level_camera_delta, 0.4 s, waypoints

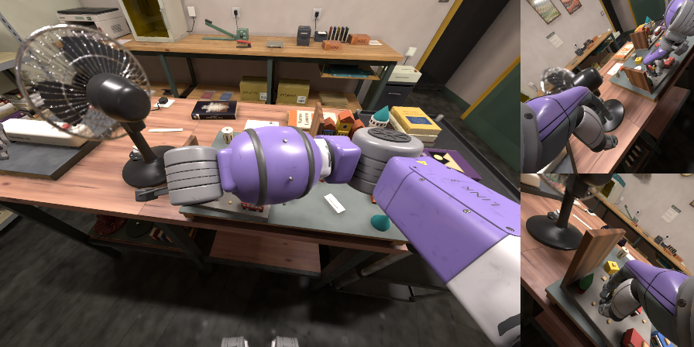R -113 367 259, 0 100 3, -10 -3 99, 11, tips 15 33 124, 24 58 126, 6 59 125, -10 42 56. L -431 183 189, 0 100 0, -49 0 -87, 29, tips 15 -24 124, 24 -68 125, 6 -70 125, -10 -40 66. Base. Head 0 49. Camera 465, 0 75 66, 100 0 0

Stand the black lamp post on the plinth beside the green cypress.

R488510498500505500489t501509497i499496499m500496498r500499501 L501500501500500500501t500501500i500500500m500499500r500500500 B500499500
